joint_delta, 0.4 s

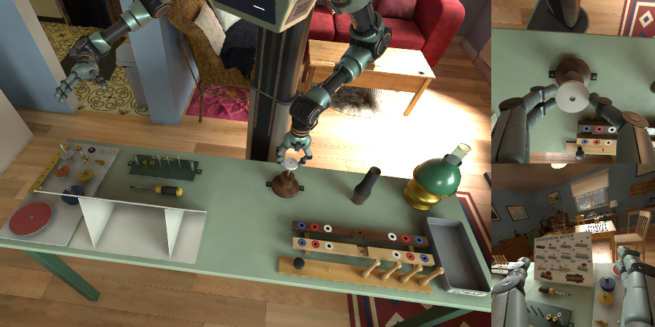R joints -4 41 63 139 -71 -13, 487 -376 318, 60 79 -7, 78 -61 -17, 126, tips 0 -75 146, 12 74 147, -12 74 147. L joints -52 9 126 6 -73 -51, 132 262 148, 0 0 -100, -55 83 0, 45, tips 0 32 145, 12 -31 146, -12 -31 146. Torso joints 931. Base. Camera 766 531 916, -52 -38 -76, -64 77 5

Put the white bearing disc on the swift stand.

L508494477496516493485t500492498i500506499m500507499 B500500500
